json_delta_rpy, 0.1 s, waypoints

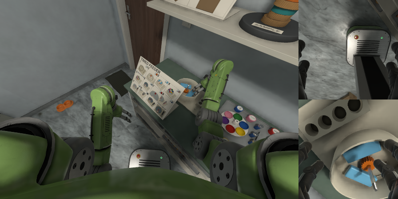R 588 -371 105, 8 2 -100, -33 94 0, 110, tips 18 -63 147, 18 63 147, -18 51 148, -18 -51 148. L 324 211 129, 0 0 -100, 0 -100 0, 126, tips 18 74 147, 18 -74 147, -18 -74 147, -18 74 147. Base. Camera 101 2 731, 53 3 -85, 6 -100 0

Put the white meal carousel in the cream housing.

{"right": {"position": {"x": -35.9, "y": -43.0, "z": -3.0}, "rotation": {"roll": -0.2, "pitch": 1.5, "yaw": -11.0}, "grip": 0.88, "index": {"index_x": 0.0, "index_y": 0.9, "index_z": 0.2}, "middle": {"middle_x": 0.0, "middle_y": 11.5, "middle_z": -1.6}, "ring": {"ring_x": 0.0, "ring_y": -11.4, "ring_z": -1.6}}, "left": {"position": {"x": 1.1, "y": 0.9, "z": -0.5}}, "base": {"forward": 0.3, "left": 0.2, "turn_left": 0.0}}
